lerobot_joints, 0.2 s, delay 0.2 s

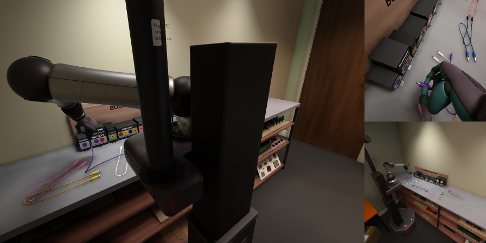R joints -67 78 -67 79 56 51 104, 619 241 139, 39 34 -85, 0 -93 -37, 0, tips 18 36 106, 19 56 108, 6 46 62, -10 43 56, -22 42 51. Torso joints 805. Base. Camera -311 277 515, 76 -53 -38, -58 -81 -3
{"j1.pos": -67.0, "j2.pos": 78.5, "j3.pos": -67.4, "j4.pos": 79.3, "j5.pos": 55.5, "j6.pos": 50.9, "j7.pos": 103.6, "grip.pos": 0, "thumb_x.pos": 18.1, "thumb_y.pos": 36.0, "thumb_z.pos": 105.8, "index_x.pos": 18.6, "index_y.pos": 56.1, "index_z.pos": 107.7, "middle_x.pos": 6.3, "middle_y.pos": 45.7, "middle_z.pos": 62.1, "ring_x.pos": -9.8, "ring_y.pos": 43.0, "ring_z.pos": 56.0, "little_x.pos": -21.6, "little_y.pos": 42.4, "little_z.pos": 50.8, "t1.pos": 804.5, "forward.pos": 0.0, "left.pos": 0.0, "turn_left.pos": 0.0}

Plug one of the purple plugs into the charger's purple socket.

{"j1.pos": -58.1, "j2.pos": 85.5, "j3.pos": -58.7, "j4.pos": 68.9, "j5.pos": 60.8, "j6.pos": 46.5, "j7.pos": 102.7, "grip.pos": 1, "thumb_x.pos": 22.1, "thumb_y.pos": 63.2, "thumb_z.pos": 85.7, "index_x.pos": 24.7, "index_y.pos": 31.2, "index_z.pos": 86.7, "middle_x.pos": 6.3, "middle_y.pos": 45.7, "middle_z.pos": 62.2, "ring_x.pos": -9.9, "ring_y.pos": 42.9, "ring_z.pos": 56.0, "little_x.pos": -21.2, "little_y.pos": 42.4, "little_z.pos": 50.9, "t1.pos": 805.1, "forward.pos": 0.0, "left.pos": -0.2, "turn_left.pos": 0.0}
